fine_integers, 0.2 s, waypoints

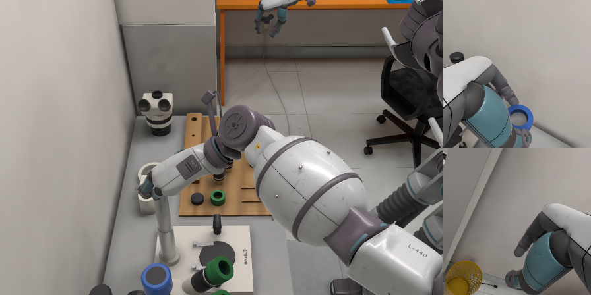R 441 -600 1053, 18 -3 -98, 97 -17 18, 15, tips 22 33 154, 23 83 155, 9 55 93. L 749 251 1175, 39 -41 -82, -72 -70 0, 29, tips 22 -23 153, 22 -89 155, 8 -55 79. Base. Camera 618 868 1893, 0 -71 -70, -100 1 0
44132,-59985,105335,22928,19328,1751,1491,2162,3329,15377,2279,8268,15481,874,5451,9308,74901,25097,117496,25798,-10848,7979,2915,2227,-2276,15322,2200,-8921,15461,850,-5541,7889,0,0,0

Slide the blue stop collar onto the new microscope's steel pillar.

44145,-60014,105301,22928,19328,1751,1496,2148,3335,15379,2261,8315,15459,867,5458,9324,74895,25088,117007,25800,-10849,7978,1395,2417,-4086,15015,2413,-7279,15147,851,-5549,7889,1,13,1
